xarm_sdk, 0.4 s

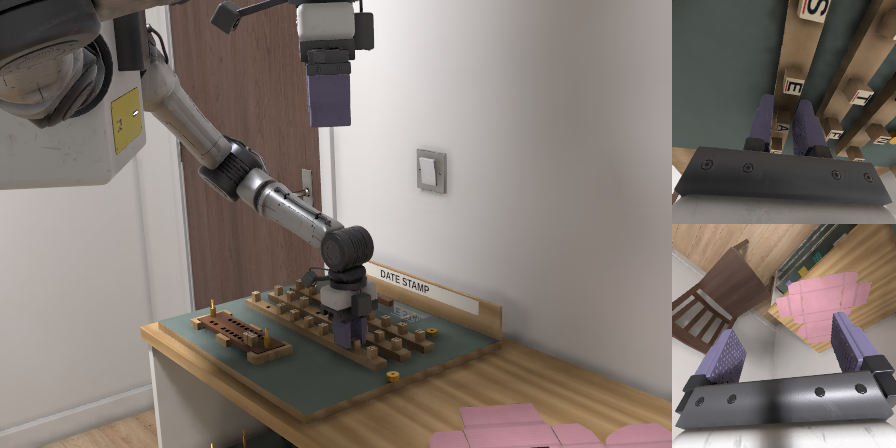R 365 -367 1401, 0 0 -100, 0 100 0, 94. L 411 237 894, 0 0 -100, 83 55 0, 24. Base. Camera 332 -1241 1513, 4 96 -26, 100 -5 -4
right.set_servo_cartesian([364.6, -367.2, 1400.5, -180.0, 0.0, 180.0])
right.set_gripper_position(850)
left.set_servo_cartesian([411.4, 237.1, 893.9, -179.9, 0.1, 123.6])
left.set_gripper_position(217)
base.move(0.0, 0.0, 0.0)

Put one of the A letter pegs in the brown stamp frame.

left.set_servo_cartesian([411.4, 237.2, 894.0, -179.9, -0.1, 123.7])
left.set_gripper_position(0)
base.move(-0.1, 0.2, 0.0)
